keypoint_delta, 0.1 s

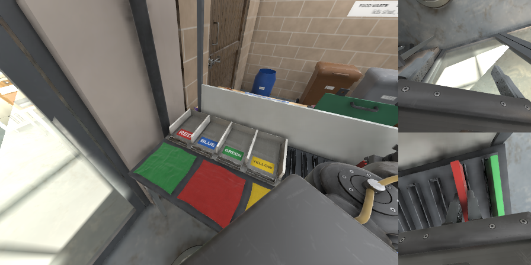R 810 583 343, 14 96 26, 88 0 -48, 11. L -531 309 -52, 0 100 0, -85 0 -52, 110. Base. Head -32 43. Camera 644, 0 68 73, 100 0 0

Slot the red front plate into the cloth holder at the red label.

R497457500510500495490500506 L499500499501501501501501501 B500500500 E501500
